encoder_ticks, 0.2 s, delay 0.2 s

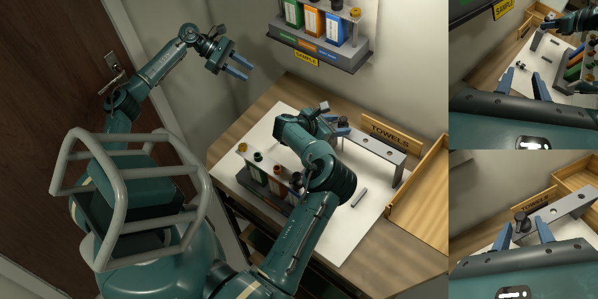R joints 104 -4 -127 73 -123 68 112, 646 -21 166, 77 -27 -57, -33 -94 0, 48. L joints 77 48 -65 52 -54 78 -73, 621 302 230, 27 -77 -57, -94 -33 0, 38. Torso joints 407. Base. Camera -20 -464 1203, 32 51 -80, 66 -72 -20
3237,2006,598,2877,653,2824,3324,48,2927,2597,1306,2638,1433,2933,1221,38,407,0,0,2048

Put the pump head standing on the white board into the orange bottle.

3202,2013,611,2849,622,2819,3310,37,2926,2596,1306,2636,1433,2933,1220,38,407,0,0,2048
